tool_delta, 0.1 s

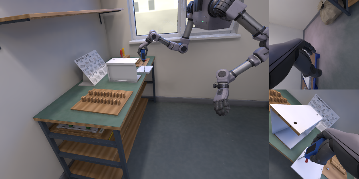R 43 412 1509, -2 100 1, -99 -2 12, 35, tips 8 22 123, 23 70 125, 5 73 126, -13 76 122, -32 67 110. L 489 602 737, 34 83 -45, 85 -6 53, 65, tips 15 -6 124, 24 -87 125, 5 -87 125, -14 -86 122, -36 -87 109. Base. Camera 1417, -5 47 88, 99 11 0

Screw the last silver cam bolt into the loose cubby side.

R500497509501500501485t512539485i498480494m500486496r500492499l500500500 L499501501500500500499t500500500i500500500m500500500r500500500l499500499
